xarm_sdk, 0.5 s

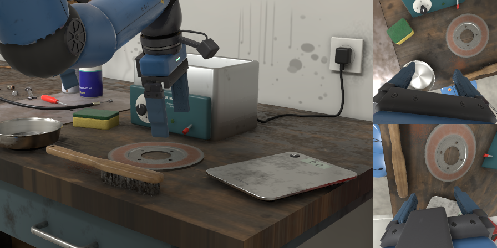R 609 -47 108, 21 3 -98, 92 34 21, 94. L 591 221 155, 30 -5 -95, -42 -90 -8, 94. Camera -160 -723 352, 75 62 -24, 64 -77 1
right.set_servo_cartesian([609.4, -47.2, 108.4, 168.0, 2.2, 109.6])
right.set_gripper_position(850)
left.set_servo_cartesian([590.9, 220.7, 155.2, -174.9, -16.8, -26.7])
left.set_gripper_position(850)

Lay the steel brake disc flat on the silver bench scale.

right.set_servo_cartesian([619.8, 32.9, 93.6, 180.0, 0.1, 105.8])
left.set_servo_cartesian([590.3, 220.5, 155.5, -175.0, -16.9, -26.7])
